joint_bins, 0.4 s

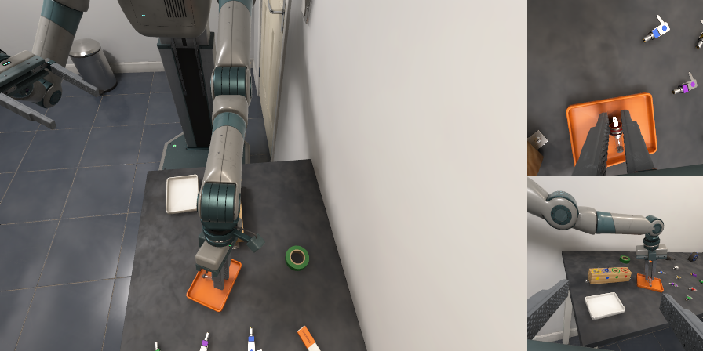R joints 24 30 2 128 -94 82 -26, 544 -153 271, 36 87 -35, 93 -35 8, 128. L joints 67 -1 -3 28 5 -77 -110, 896 201 29, 30 -5 -95, 88 -37 30, 18. Torso joints 746. Camera 1066 270 712, -58 6 -82, 4 100 4

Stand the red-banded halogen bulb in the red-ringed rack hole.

128 128 128 128 128 128 128 255 128 128 128 141 128 115 129 1 128
